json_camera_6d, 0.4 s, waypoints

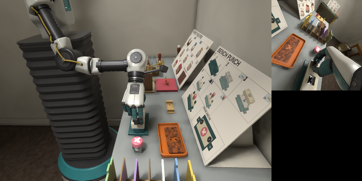R 15 107 629, 7 88 48, -19 48 -86, 15, tips 15 32 124, 23 63 125, 7 62 124, -10 43 56, -22 42 51. Base. Camera 460, -7 -88 -47
{"arm": {"position": [0.015, 0.107, 0.629], "rotation": [0.980, 0.025, -0.199, -0.186, 0.482, -0.856], "gripper": 0.015, "thumb": [0.015, 0.032, 0.124], "index": [0.023, 0.063, 0.125], "middle": [0.007, 0.062, 0.124], "ring": [-0.010, 0.043, 0.056], "little": [-0.022, 0.042, 0.051]}, "base": [0.000, 0.000, 0.000]}

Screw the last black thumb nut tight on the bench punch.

{"arm": {"position": [0.017, 0.106, 0.628], "rotation": [0.860, 0.190, -0.474, -0.507, 0.434, -0.745], "gripper": 0.021, "thumb": [0.015, 0.029, 0.124], "index": [0.024, 0.067, 0.125], "middle": [0.007, 0.066, 0.124], "ring": [-0.011, 0.042, 0.056], "little": [-0.021, 0.042, 0.050]}, "base": [0.000, 0.000, 0.000]}
